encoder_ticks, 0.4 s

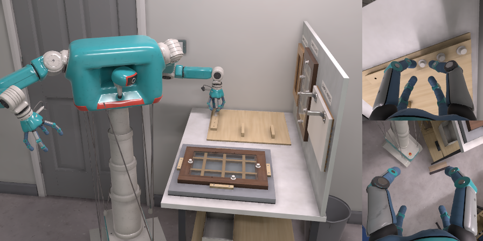R joints 31 69 -19 109 100 -94 41, 392 -332 1068, -6 42 -91, 100 -3 -8, 112, tips 0 -63 123, 63 0 123, 0 62 123, -63 0 123. L joints -57 10 61 109 54 -91 -65, -160 586 872, -3 -1 -100, -100 -1 3, 38, tips 0 25 123, 25 0 123, 0 -26 123, -26 0 123. Torso joints 552. Base. Camera 1846 -202 1769, -88 25 -41, 28 96 -1
2400,2829,1831,3283,3184,984,2512,112,0,-63,123,63,0,123,0,62,123,-63,0,123,1394,2156,2747,3284,2659,1013,1311,38,0,25,123,25,0,123,0,-26,123,-26,0,123,552,0,0,2048

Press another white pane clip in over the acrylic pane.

2400,2829,1831,3283,3185,983,2513,112,0,-63,123,62,0,123,0,63,123,-63,0,123,1440,2123,2769,3257,2619,1028,1259,28,0,20,123,20,0,123,0,-21,123,-22,0,123,552,0,0,2048
